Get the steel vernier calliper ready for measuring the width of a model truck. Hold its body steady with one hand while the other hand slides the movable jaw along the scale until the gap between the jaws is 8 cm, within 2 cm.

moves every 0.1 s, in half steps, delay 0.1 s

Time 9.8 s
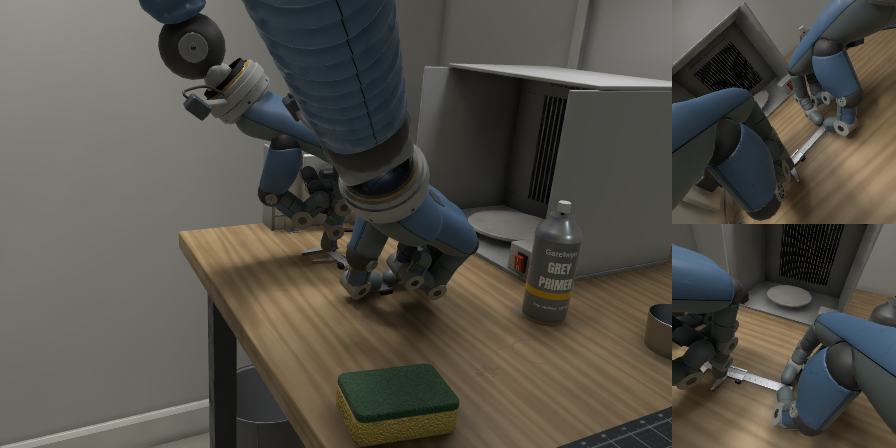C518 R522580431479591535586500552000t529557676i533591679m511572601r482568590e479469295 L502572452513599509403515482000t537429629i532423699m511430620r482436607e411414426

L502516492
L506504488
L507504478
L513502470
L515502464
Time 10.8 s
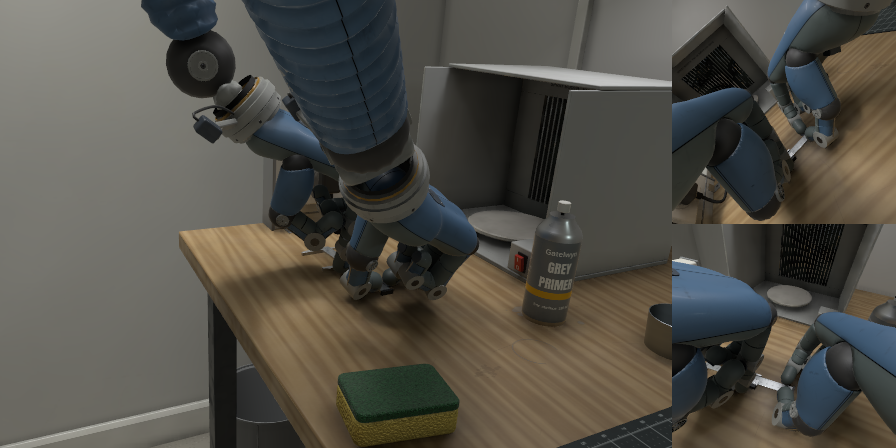C518 R522580431479591535586500552000t529557676i533591679m511572601r482568590e479469295 L507575443514599509403515481000t537429629i532423698m511430620r482436607e419416420

L506496486
hold
hold
Li500499500
hold
hold
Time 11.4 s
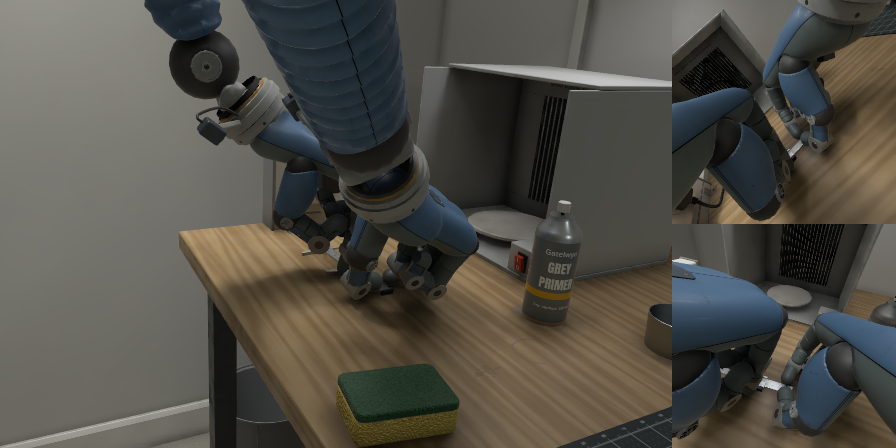C518 R522580431479591535586500552000t529557676i533591679m511572601r482568590e479469295 L509575441514599509403515482000t537430629i532423698m511430620r482436607e421416418

L502496494
L504496490
L506496486i499498501
L505496484
L504496486
L504496490i499499500
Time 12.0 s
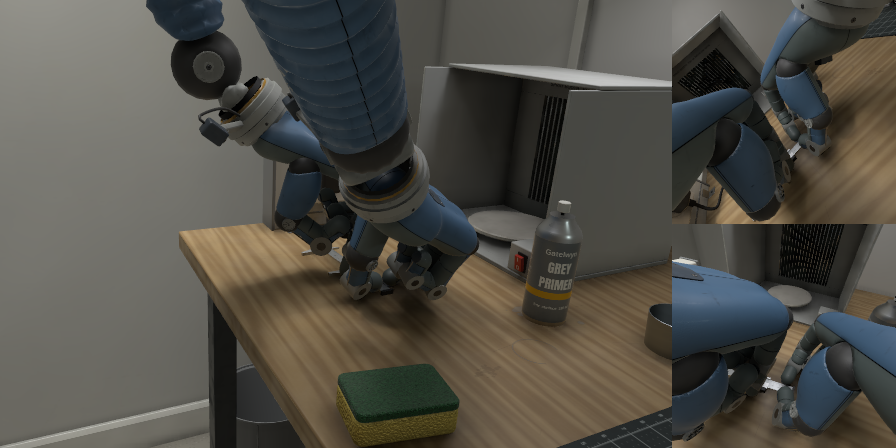C518 R522580431479591535586500552000t529557676i533591679m511572601r482568590e479469295 L510575440514599509403515482000t537430629i532423698m511430620r482436607e422416416

Li500501500
Li500502499
hold
Li500502500
R492494490 L498496496i500498501
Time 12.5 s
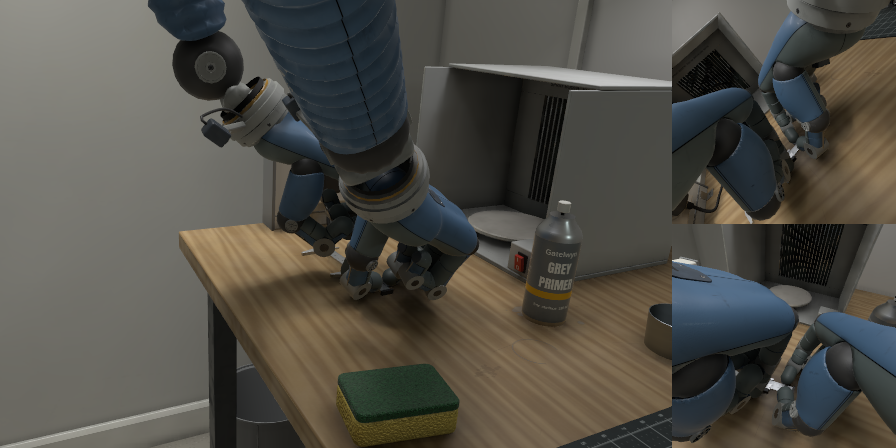C518 R522580431479591535586500552000t529557676i533591679m511572601r482568590e479469295 L510575439514599509403515482000t537429628i532425698m511430620r482436607e423416416

hold
hold
R492492490t501507497i502493496 L500482496
R492488490t500502499i500497499 L498466496
R492478490t500499500i500501500 L494438498
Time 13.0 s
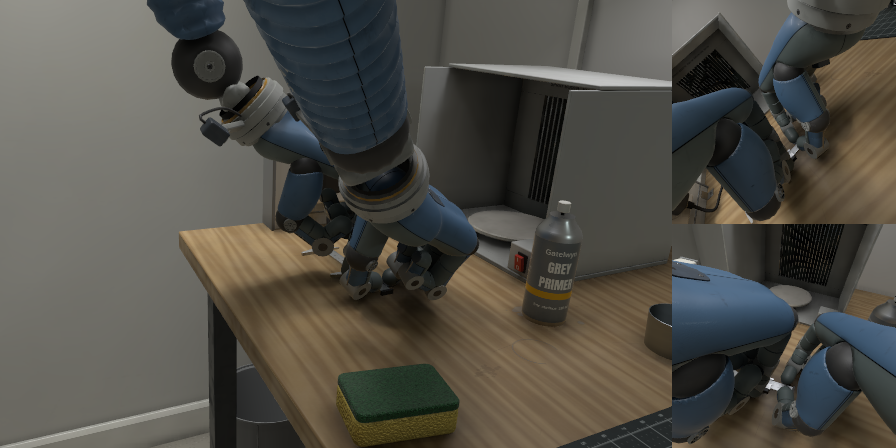C518 R521580431479591535586500552000t529557676i533591679m511572601r482568590e479468295 L510574439514599509403515482000t537430629i532423699m511430620r482436607e423415416

R494462488t500498500i499503500 L486420498
R493434482t500496500i499504500 L474406501
R495410470t500491500i499510500m500499506r500498505 L462404501
R494396448t500484502i498516500m500498511r500498508 L446412506
R494394428i498514500m500497512r500498508 L436420508
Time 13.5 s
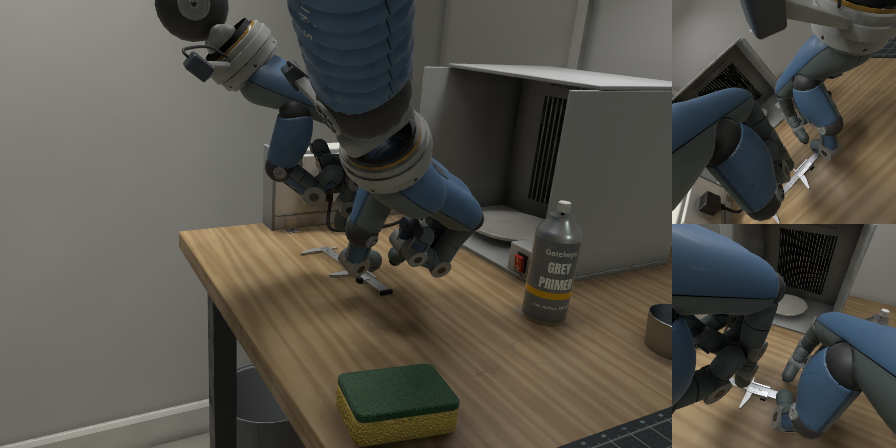C518 R522569429480591536586499551008t529551676i532599679m511571605r482567593e484457293 L505556440515598510403516481000t537430629i532423699m511430620r482436607e416400415

R493406404m500500510r500499509e568396428 L428434508
R493422392m500501507r500499508 L424444510
R493446396t500499499m500501505r500499506 L434462508
R495468414498498504500t500500498 L450474506
R496488444t500501498 L470488503
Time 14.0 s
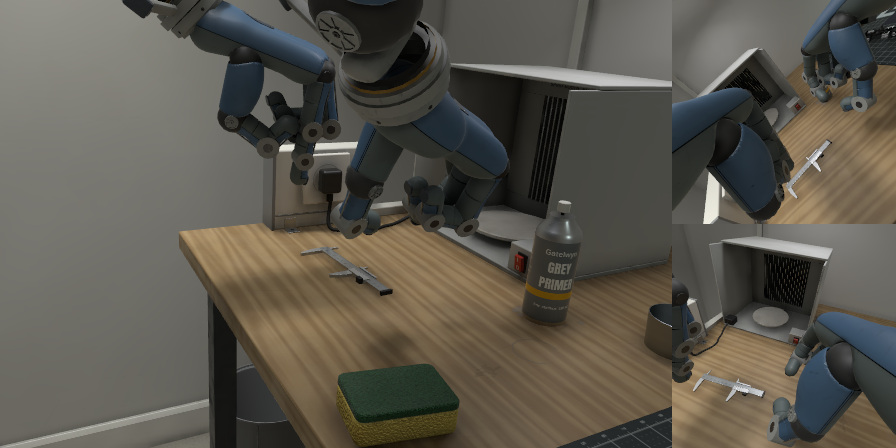C518 R521551410482591537586497550025t529539677i530610679m511570619r482565605e499432276 L490543442515598510403517482000t537430629i532423699m511430620r482436607e402386418

R495500468r500500501 L486494500
hold
L498496498500500502500
hold
hold
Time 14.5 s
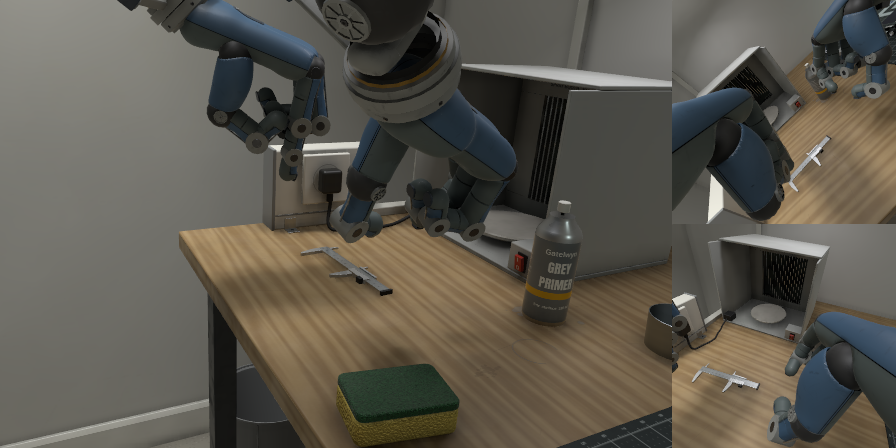C518 R521550405480591536586499551024t529540676i530610679m511570619r482565606e502429270 L487543443514599509403515482000t537430629i532423699m511430620r482436607e398384420

hold
R498496494
R498496492
R496494490
hold
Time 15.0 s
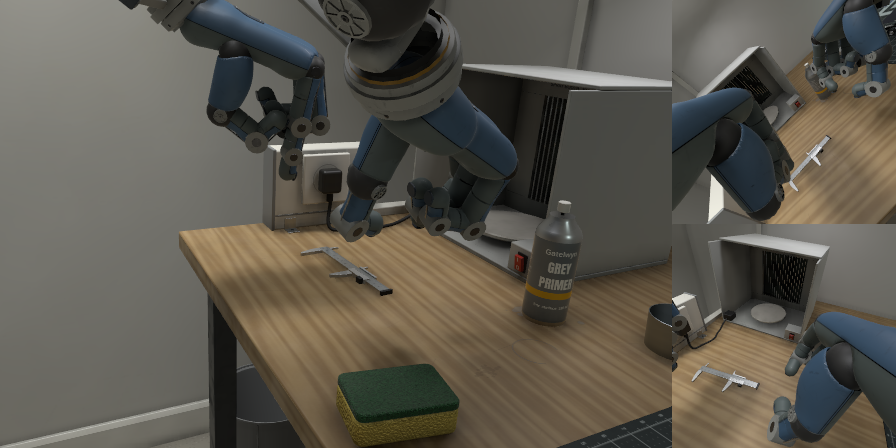C518 R521550404479591535586499551024t529540676i530610679m511570619r482565606e502428270 L487543443514599509403515482000t537430629i532423699m511430620r482436607e398384420

hold
hold
hold
hold
R498498496
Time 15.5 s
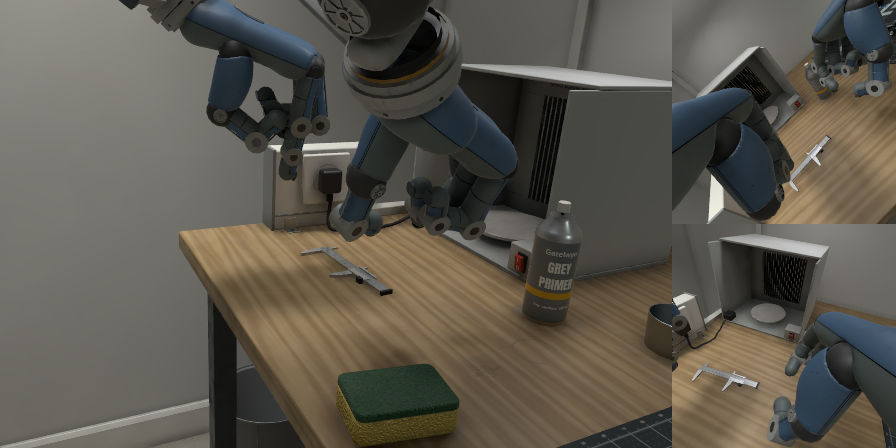C518 R521550404479591535586499551024t529540676i530610679m511570619r482565606e503428270 L487543443514599509403515482000t537430629i532423699m511430620r482436607e398384420

hold
hold
hold
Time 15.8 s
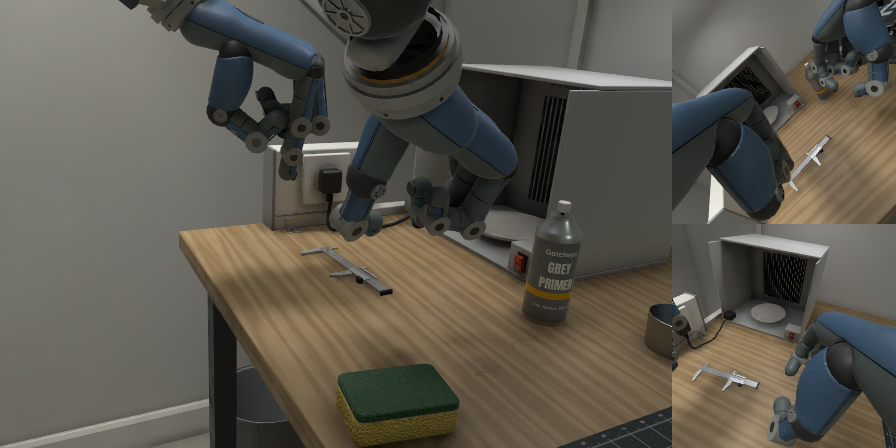C518 R521550404479591535586499551024t529540676i530610679m511570619r482565606e503428270 L487543443514599509403515482000t537430629i532423699m511430620r482436607e398384420

hold
hold
hold
hold
hold
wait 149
done
